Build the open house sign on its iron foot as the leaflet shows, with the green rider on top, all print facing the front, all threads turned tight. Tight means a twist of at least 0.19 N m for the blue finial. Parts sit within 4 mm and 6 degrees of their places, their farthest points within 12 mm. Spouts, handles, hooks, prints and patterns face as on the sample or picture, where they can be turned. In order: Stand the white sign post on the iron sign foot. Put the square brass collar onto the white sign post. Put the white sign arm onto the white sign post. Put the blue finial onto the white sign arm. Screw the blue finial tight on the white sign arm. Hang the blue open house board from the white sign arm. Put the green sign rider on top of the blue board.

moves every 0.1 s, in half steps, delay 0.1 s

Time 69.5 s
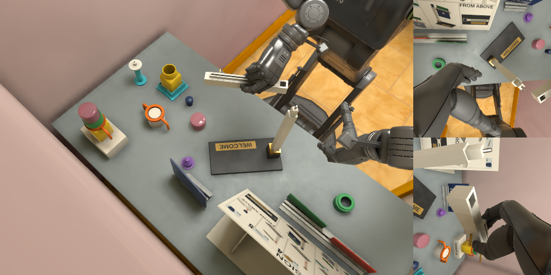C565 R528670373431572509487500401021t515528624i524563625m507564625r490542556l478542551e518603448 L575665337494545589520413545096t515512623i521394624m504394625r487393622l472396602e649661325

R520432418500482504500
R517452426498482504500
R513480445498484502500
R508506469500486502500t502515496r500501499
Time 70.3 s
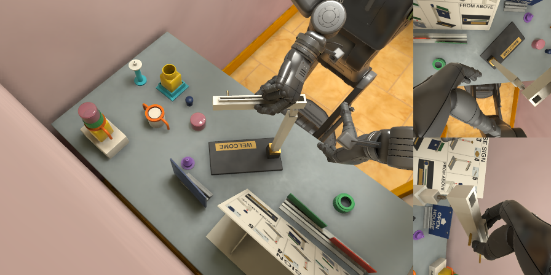C565 R533661353429570498503500400021t516528624i524563625m507563625r490543556l478542551e523603441 L575665337494545589520413545096t515512623i521394624m504394625r487393622l472396602e649661325

R500498504
hold
R502504502
R504510502502498500500
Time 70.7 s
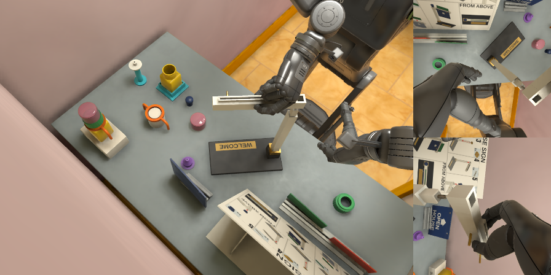C565 R533661353429570497504500400021t516528624i524563625m507563625r490543556l478542551e522603441 L575665337494545589520413545096t515512623i521394624m504394625r487393622l472396602e649661325

R503512504502496500500
R501508504
R500506504
R500506504
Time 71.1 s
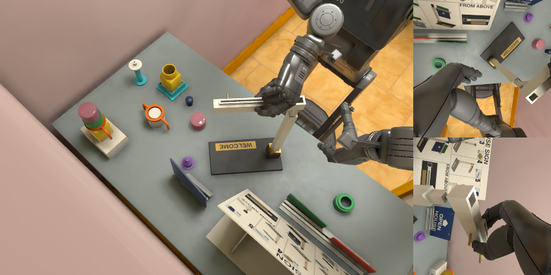C565 R533663353429570496506501400021t516528624i524563625m507563625r490543556l478542551e522604441 L575665337494545589520413545096t515512623i521394624m504394625r487393622l472396602e649661325

R500510504
R500516504
R501522504
R501522504
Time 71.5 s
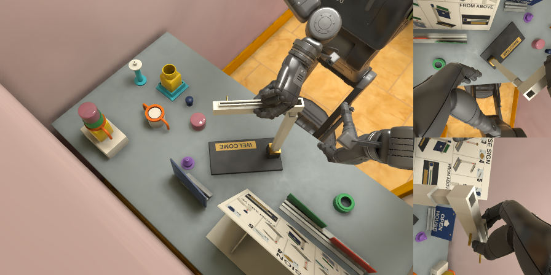C565 R533666353429570496506501400021t516528624i524563625m507563625r490543556l478542551e522605441 L575665337494545589520413545096t515512623i521394624m504394625r487393622l472396602e649661325

R502512502
R500502502
hold
hold
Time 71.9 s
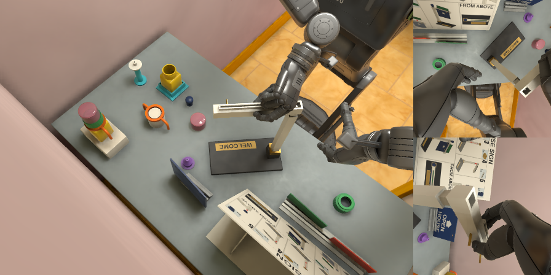C565 R533669353429570496506501400021t516528624i524563625m507563625r490543556l478542551e522607439 L575665337494545589520413545096t515512623i521394624m504394625r487393622l472396602e649661325

hold
hold
R499496506
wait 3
R500508502500500504500
